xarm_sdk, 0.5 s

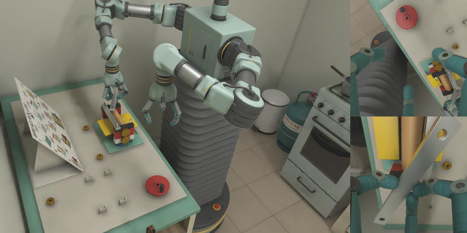R 435 -153 1006, 0 -1 -100, 88 -48 1, 17, tips 0 -24 133, 8 10 128, -8 10 128. L 401 231 1173, 0 0 -100, 100 -1 0, 78, tips 0 47 146, 40 -24 147, -41 -23 147. Base. Camera 828 930 1847, -44 -64 -63, -86 50 9
right.set_servo_cartesian([435.4, -153.0, 1006.1, 179.6, 0.4, 61.4])
right.set_gripper_position(101)
right.move_thumb(0.0, -23.6, 132.7)
right.move_index(8.3, 10.1, 128.5)
right.move_middle(-7.5, 10.1, 128.1)
left.set_servo_cartesian([400.5, 231.1, 1173.4, -179.9, -0.1, 89.5])
left.set_gripper_position(466)
left.move_thumb(0.0, 46.9, 146.4)
left.move_index(40.4, -23.9, 146.8)
left.move_middle(-40.9, -23.5, 146.7)
base.move(0.0, 0.0, 0.0)

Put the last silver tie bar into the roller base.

right.set_servo_cartesian([416.3, -93.0, 988.1, 180.0, 0.8, 89.6])
right.set_gripper_position(13)
right.move_thumb(0.0, -13.4, 126.7)
right.move_index(6.6, 4.1, 125.6)
right.move_middle(-6.0, 3.1, 125.2)
left.set_servo_cartesian([400.4, 232.2, 1173.2, -179.9, -0.1, 89.5])
left.set_gripper_position(469)
left.move_thumb(0.0, 46.8, 146.4)
left.move_index(40.6, -24.1, 146.9)
left.move_middle(-41.5, -23.7, 146.6)
